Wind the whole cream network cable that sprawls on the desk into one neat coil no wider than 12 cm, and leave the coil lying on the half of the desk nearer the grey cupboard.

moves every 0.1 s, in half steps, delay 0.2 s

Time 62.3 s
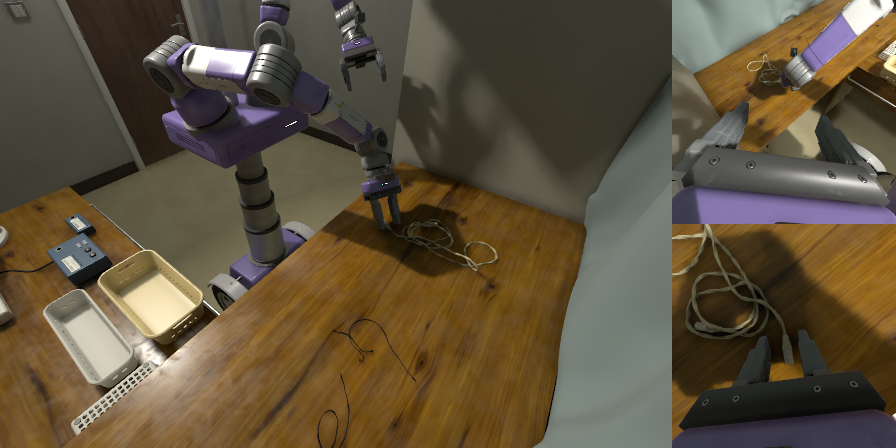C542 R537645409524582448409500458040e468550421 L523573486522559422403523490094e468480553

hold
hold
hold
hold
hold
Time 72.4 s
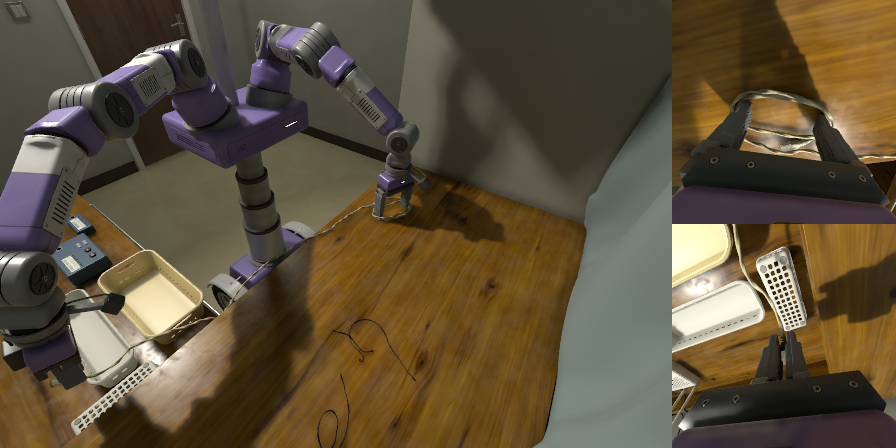C542 R390636302487598488568500427011e396554381 L542647428500600500413500450087e488547460

R511504510505498495500 L500502500500610500500
R511502512505500495500 L500500500500610500500
R514502513507500494500 L500500500500610500500
R513502511506500492500 L502500499500610500500e515494511
R511504512506500492500 L501500502501610502500
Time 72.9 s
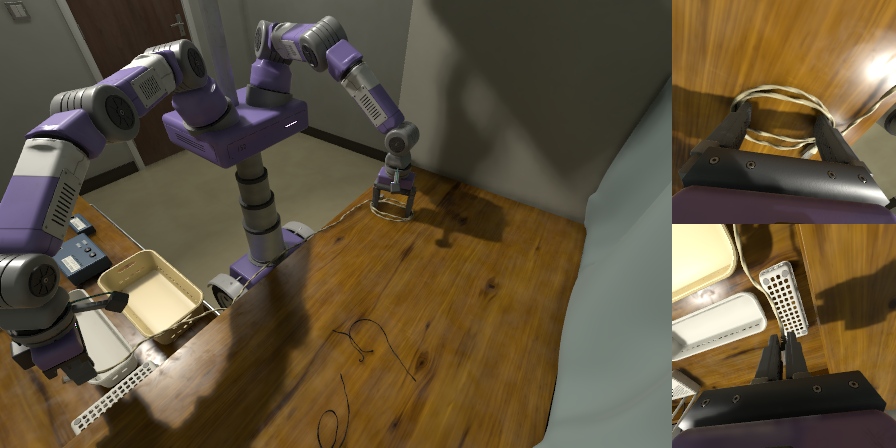C542 R393637305491599492568500427011e396555380 L541647428500600500412500547088e492544463

R511502512507500494500 L501500502501610502500
R511502512505500495500 L500500500500610500500
R511504512505500495500 L500500500500610500500
R509502510505500495500 L500500500500610500500
R508500508503500497500 L502500501500610500500
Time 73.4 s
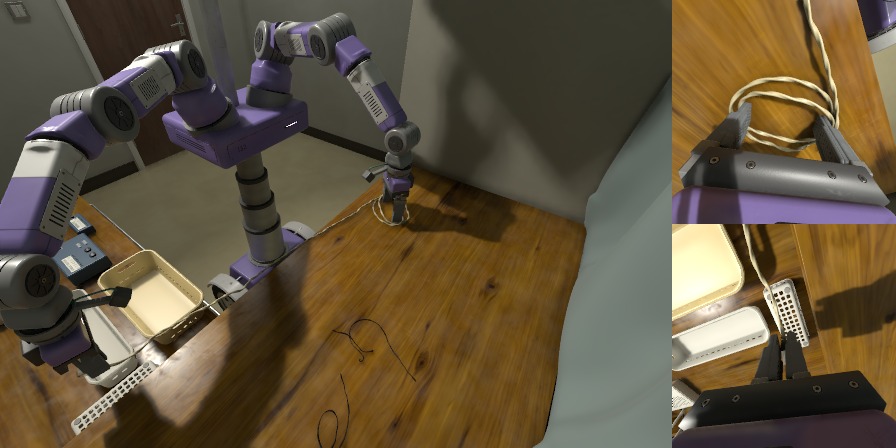C542 R397638308498600498568500427011e395556381 L542647428500600500495500600088e497542467

R505500505501500498500 L502500501500602500500
L502500501500564500500
L502500501500524500500
hold
hold
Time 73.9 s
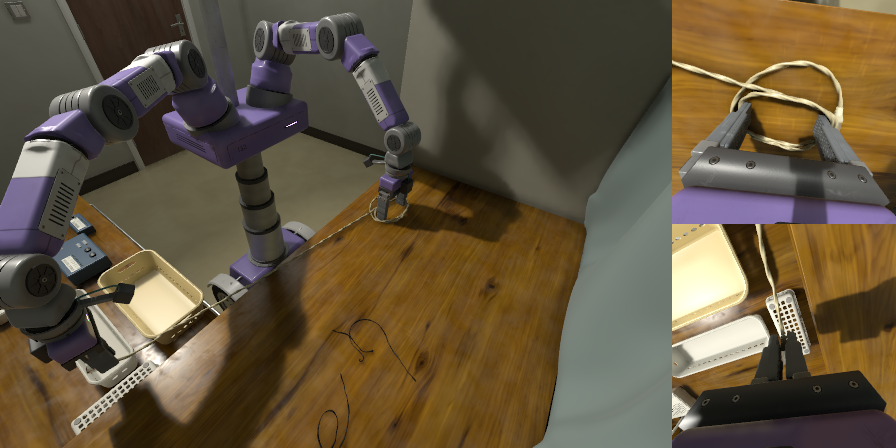C542 R399638310501600501568500427011e395556381 L541647428500600500568500573087e502541471

R500498500500500500500 L503502503502544499500
R501500502 L503500503502590499500
R503500503500500500500 L503500503500608500500
R503498503502500499500 L503502503500602500500
R500496500 L505502505499564498500
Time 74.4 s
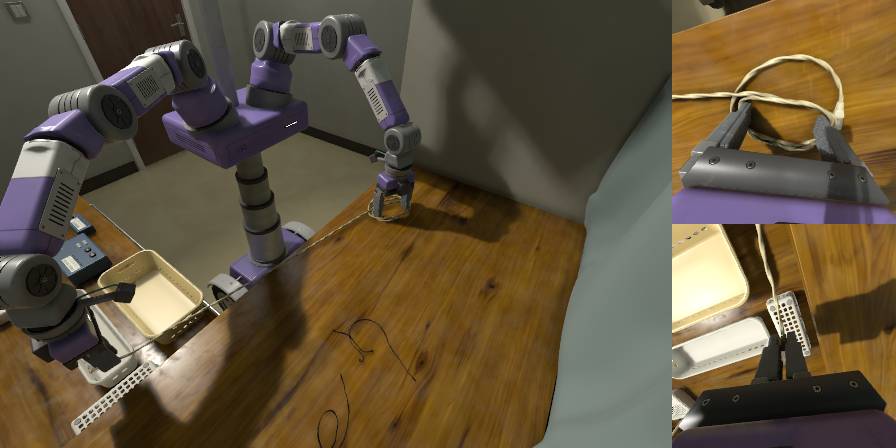C542 R400639311502600502568500427012e395555381 L541647428500600500592500538087e504541472

L505502505501524498500
hold
L506502509
R492498494 L506502509502508499500
R503498505499500498500 L506502509502540499500
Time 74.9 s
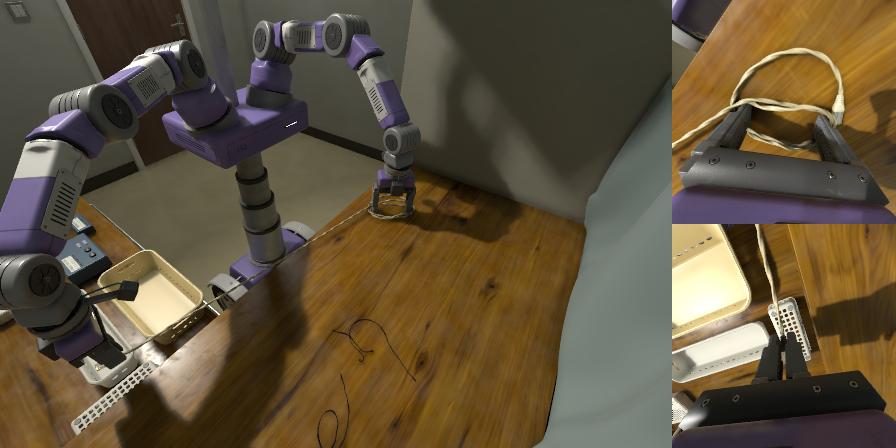C542 R401639312503600504568501427011e395555381 L541647427500600499600500501087e506541474

R515498517505500495500 L506502509501576498500
R523498523508502492500 L506502509501594498500
R525500525508502492500 L508502508501598498500
R523500525508500492500 L508500508501598498500
R523498525508500492500 L508502508501598498500e511504512
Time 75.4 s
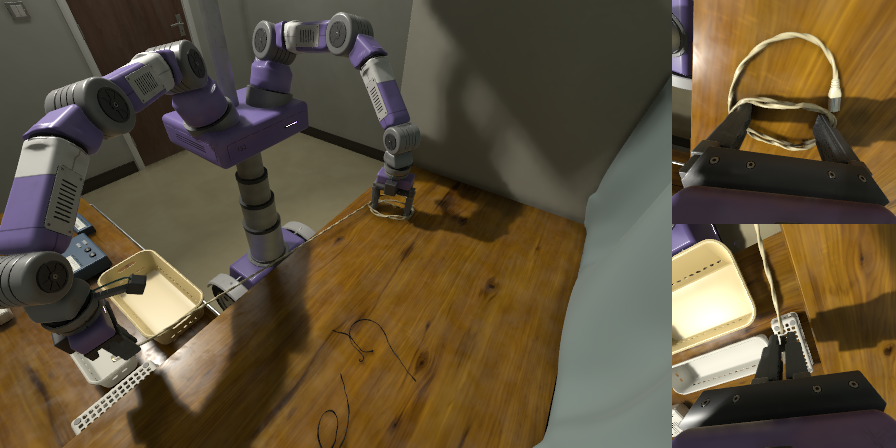C542 R407639317510599510568501427011e395553381 L540647427499600499586500449087e508542477

R521498526508500492500 L509502510501598498500
R523498525506500492500 L508502508501598498500
R523498523506502492500 L509502510503598497500
R520494520506502492500 L509502510503598497500
R515496517506500492500 L509502510501598498500
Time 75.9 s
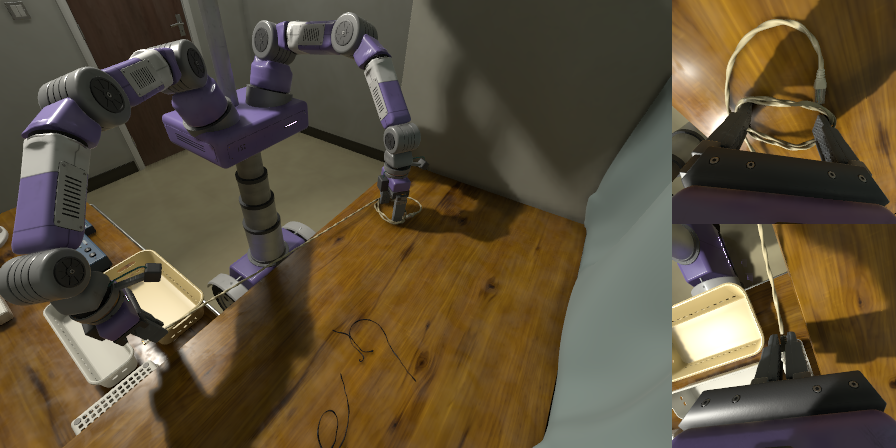C542 R416639326520596519569501427011e394549381 L540647427499600499516499401086e512543480

R512496513505500495500e488496503 L511502510501600498500
R506498509503500497500 L511502512501600498500
R501498504501502498500 L509502512501592498500
R495498497 L509504512503558497500
hold
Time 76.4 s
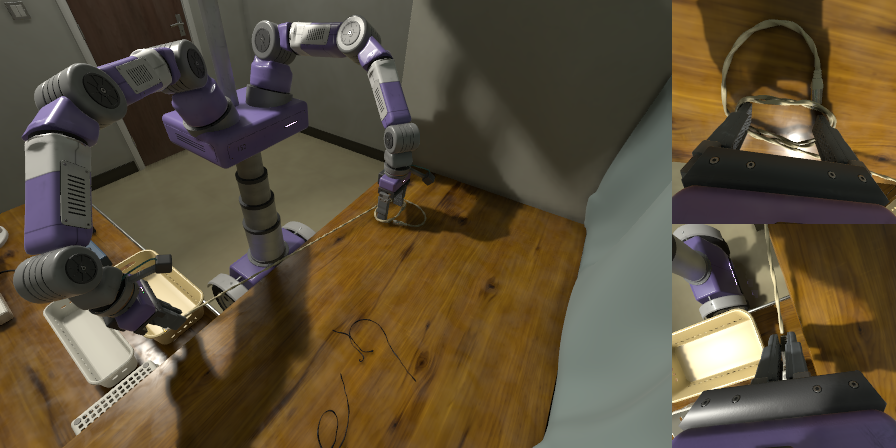C542 R422639332527593526569501427011e393549381 L540646427499600498433498426086e515545484

L511502510
hold
L511502512502502499460
R493498498499500502500 L509502512502502499490
R502498506502500499500 L511502512503500497490
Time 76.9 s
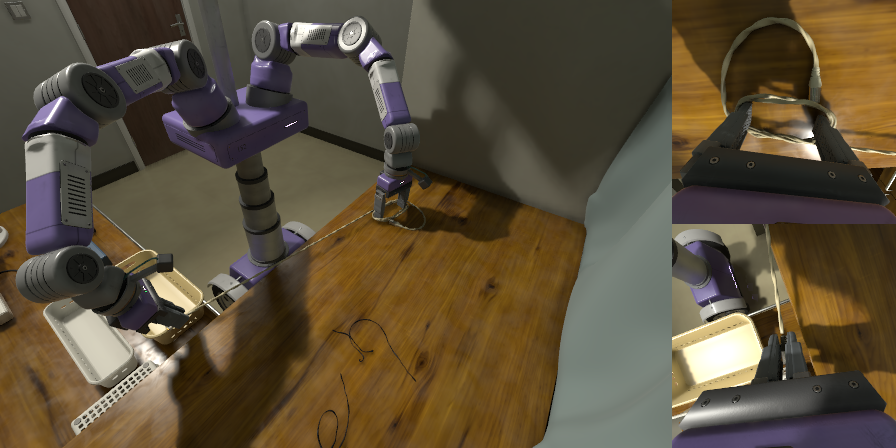C542 R423639332528592527568500427011e392549381 L540646427499600499421499438086e516546484

R511498512503500497500 L511502510503500497490
R519498518505500495500 L503502505502500499490
R519498516504500493500 L501502504500500500490
R516498512505500495500 L499502502500498500490
R510498508503500497500 L498502501502472499490
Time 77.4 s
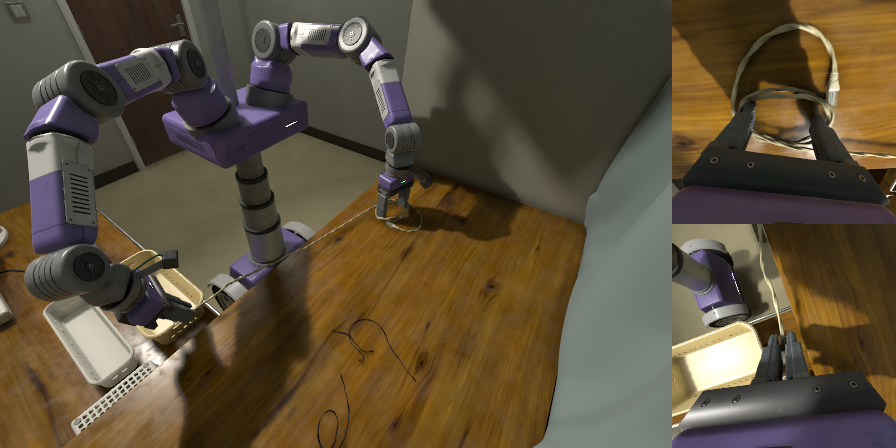C542 R426638336531590530568500427011e392548381 L542647428500600500421500439076e516546485

L498502501500432500500
L500500500500406500490
L500500500500398500490
L499500498500396500490
L500500500500396500460
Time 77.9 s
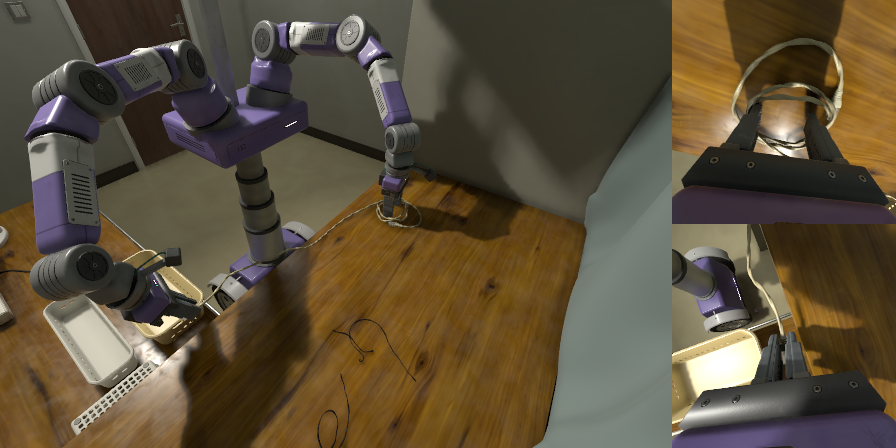C542 R428638337533589531568500427011e392548381 L542647428500600500462500407055e515545483

L500500500500398500460
L500500500500398500464
L500500500500396500500
L500500500500396500500
L500500500500398500500
